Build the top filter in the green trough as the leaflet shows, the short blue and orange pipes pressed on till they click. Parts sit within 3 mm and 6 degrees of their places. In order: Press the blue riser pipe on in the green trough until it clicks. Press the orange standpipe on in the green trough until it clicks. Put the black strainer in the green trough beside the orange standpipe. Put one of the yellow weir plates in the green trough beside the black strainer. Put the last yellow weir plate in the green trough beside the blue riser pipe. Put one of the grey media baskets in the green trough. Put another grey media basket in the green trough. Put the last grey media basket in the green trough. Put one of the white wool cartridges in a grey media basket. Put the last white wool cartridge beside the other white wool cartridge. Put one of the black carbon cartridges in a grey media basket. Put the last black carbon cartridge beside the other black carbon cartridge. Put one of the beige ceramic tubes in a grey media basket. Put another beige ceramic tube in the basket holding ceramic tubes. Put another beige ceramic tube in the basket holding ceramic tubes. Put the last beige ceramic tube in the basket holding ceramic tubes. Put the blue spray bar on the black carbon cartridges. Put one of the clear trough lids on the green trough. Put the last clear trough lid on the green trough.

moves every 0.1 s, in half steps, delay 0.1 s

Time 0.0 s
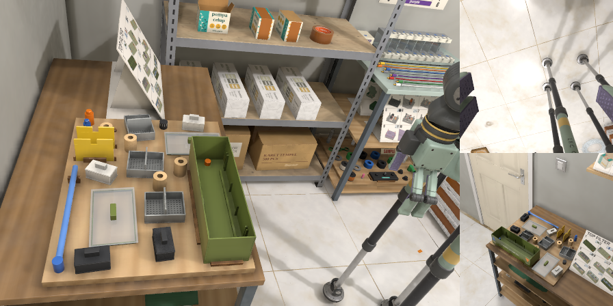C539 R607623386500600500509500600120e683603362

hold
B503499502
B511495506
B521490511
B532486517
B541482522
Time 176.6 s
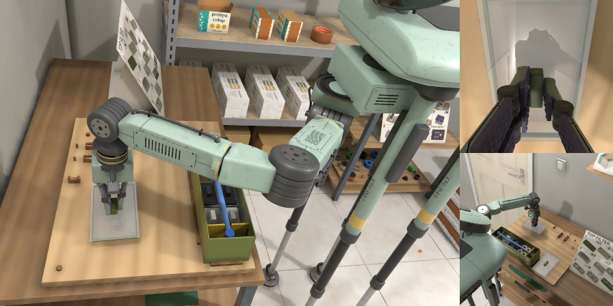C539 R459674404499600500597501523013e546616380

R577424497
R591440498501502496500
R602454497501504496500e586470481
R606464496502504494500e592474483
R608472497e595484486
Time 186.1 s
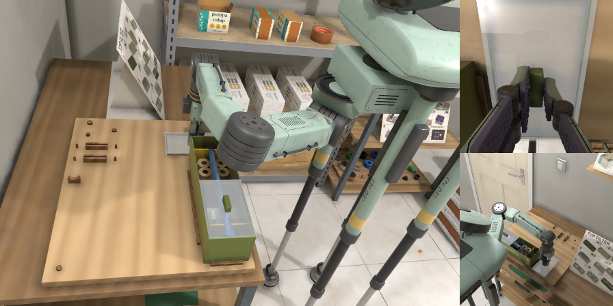C539 R501681483500600500483500598013e525612397

R500434500e510470501
R499410502e511462504
R500400500501502498500e516458503
R501398496501506498500
R503418490500516500500
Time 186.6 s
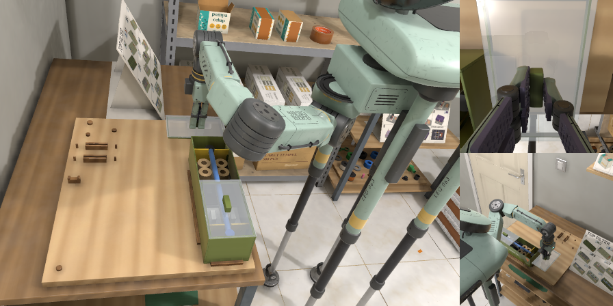C539 R501663483500600500483500599013e528603397

R507448483500528500500
R509470478501534498500
R509484473501536498500
R509490471502538501500
R511494472502536501500e516522478
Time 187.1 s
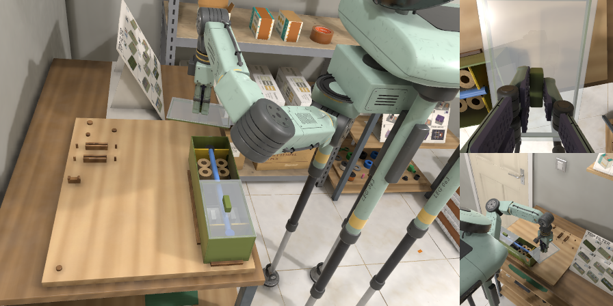C539 R503649478500600501508499600013e531604394

R511496472500536500500e515520480
R512500470500536500500e521514480
R512502470501536498500e530502478
R512502470501536498500e530502478
R512502470500536500500e528506479
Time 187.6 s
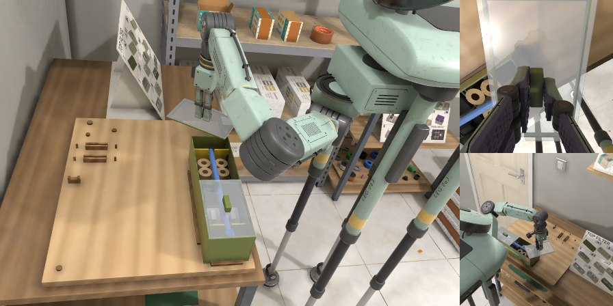C539 R505648471501600502541498591013e537608387

R512504470500538500500e532500479
R512506470501538498500e531502481
R511506472501536498500e529506482
R511506472501536498500e533498483
R512506470500536500500e537492484
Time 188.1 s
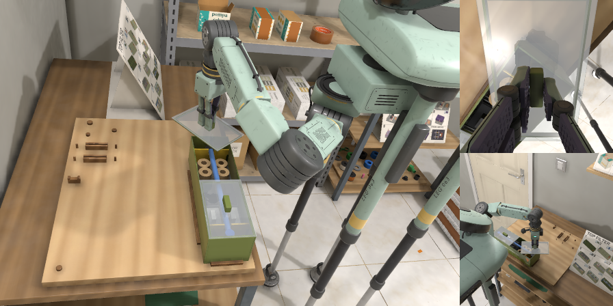C539 R509649463502600503570496571013e545610382

R512506470500536500500e538490485
R512506470501536498500e534498486
R511506472501536498500e528508486
R512506470501536498500e531502487
R512506470498534499500e531500487
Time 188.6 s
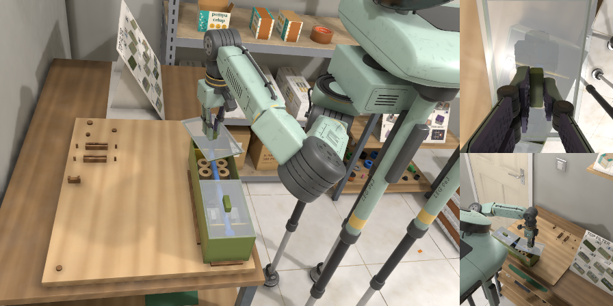C539 R512651455504600502590495544013e555609378

R512506468498534499500e533500488
R512506470500526500500e539494489
R512506470501514498500e541492490
R509506478500506500500e527500494
R503510490500504500500e512506495
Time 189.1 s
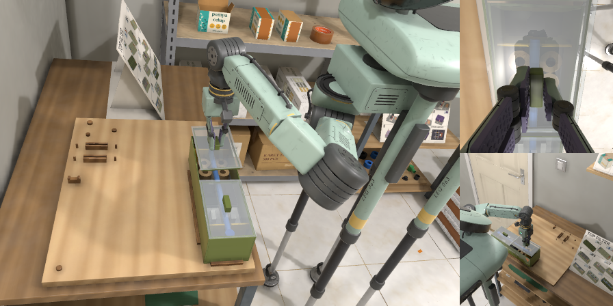C539 R515653446505600501598495520013e565608374

R501510498
R500508500
hold
hold
hold
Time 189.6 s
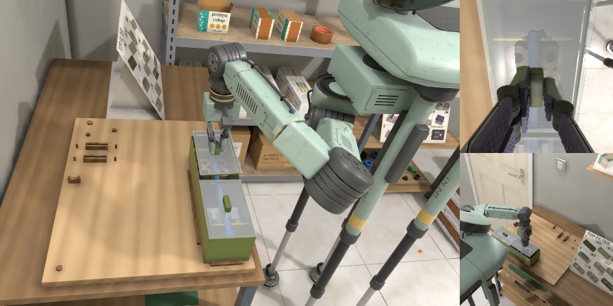C539 R515655445505600501598495518013e566610374

R499508502
R497516501
R498516499
R500512500
R498506499499500502500
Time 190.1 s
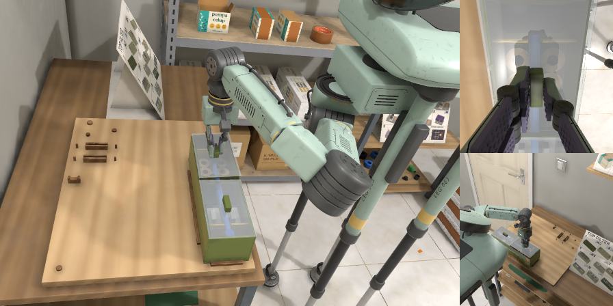C539 R515658445505600501598495518013e566611373

R496502499
R498502499498500506500
R501504503499500510500
hold
R501502503
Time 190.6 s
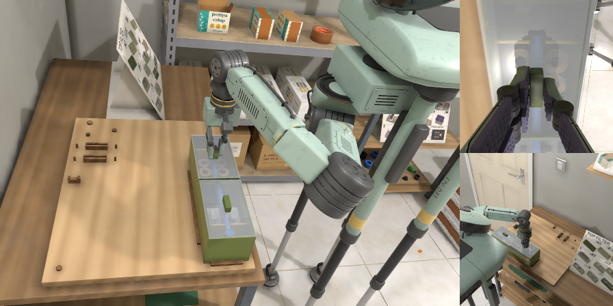C539 R515659445500600500598500518013e567612373

R501504503
R501508503
hold
hold
hold
R500502500500500500535
